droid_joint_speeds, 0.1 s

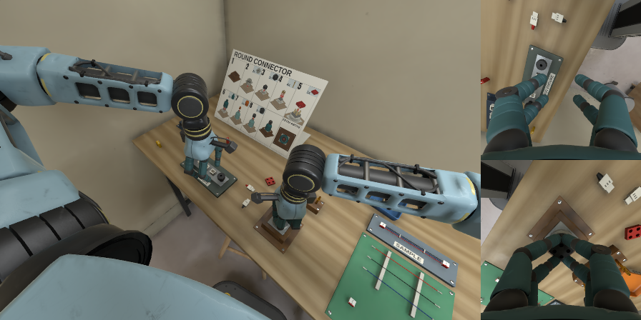R joints 90 14 -100 108 87 -80 65, 354 25 871, 0 0 -100, 88 48 0, 0, tips 19 -7 130, 19 9 130, -19 10 130, -19 -8 130. L joints -32 114 32 132 104 -75 60, 356 262 948, 0 0 -100, -99 -11 0, 40, tips 18 28 131, 19 -28 131, -19 -28 131, -19 28 131. Torso joints 661. Base. Camera 122 37 1357, 57 29 -77, 45 -89 0

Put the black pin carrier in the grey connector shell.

[-0.04, 0.00, -0.03, -0.01, -0.05, 0.03, 0.00, 1.00, 0.000, 0.000, 0.000, 0.000, 0.000, 0.000, 0.000, 0.000, 0.000, 0.000, 0.000, 0.000, 0.00, 0.00, 0.00, 0.00, 0.00, 0.00, 0.00, 0.65, 0.000, 0.000, 0.000, 0.000, 0.000, 0.000, 0.000, 0.000, 0.000, 0.000, 0.000, 0.000, 0.000, 0.000, 0.000, 0.00]
